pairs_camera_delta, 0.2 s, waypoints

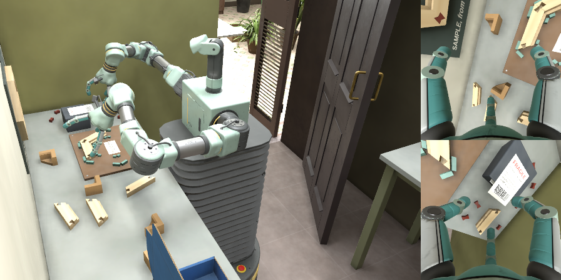R -518 -207 1848, -42 75 52, -56 -66 50, 83, tips 0 -49 146, 43 25 146, -43 25 147. L -470 -15 1485, -67 60 44, 30 -33 90, 142, tips 0 82 147, 71 -41 147, -71 -41 147. Base. Camera 1013, 5 -84 -55

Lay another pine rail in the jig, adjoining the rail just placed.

R: position x=+1 y=-23 z=+55 rotation rx=-0.8 ry=+9.6 rz=-4.2 thumb thumb_x=+0 thumb_y=+0 thumb_z=+0 index index_x=+0 index_y=+0 index_z=+0 middle middle_x=-1 middle_y=+0 middle_z=+0 | L: position x=+0 y=+0 z=+0 | base forward=+0 left=+0 turn_left=+0.0
